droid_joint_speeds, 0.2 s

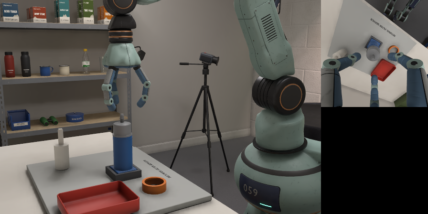R joints 20 10 92 4 70 -103, 435 -150 215, -1 1 -100, 14 99 0, 72, tips 0 -44 146, 38 22 146, -38 22 146. Torso joints 229. Base. Camera 891 564 367, -62 -76 -19, -78 63 0

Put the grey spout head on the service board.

[0.02, 0.02, -0.01, 0.00, -0.01, -0.02, 0.49, 0.000, 0.000, 0.000, 0.000, 0.000, 0.000, 0.000, 0.000, 0.000, 0.000, 0.000, 0.000, 0.00]
